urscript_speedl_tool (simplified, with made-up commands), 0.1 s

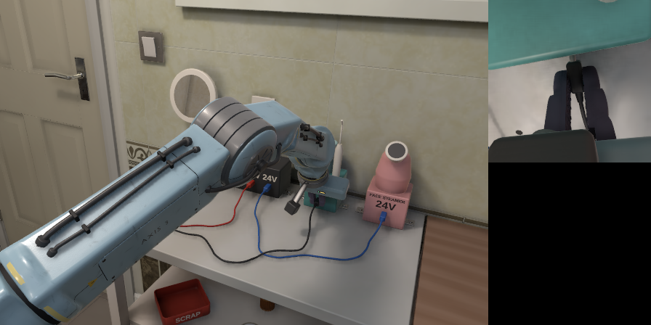R 183 479 837, 20 89 42, 90 1 -44, 11. Base. Camera 522, 1 42 91, 100 -2 0

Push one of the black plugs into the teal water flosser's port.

speedl(in_tool([0.021, 0.000, 0.007, 0.00, 0.00, 0.00]), a=5)
rq_move(253)
set_base([0.000, 0.000, 0.00])
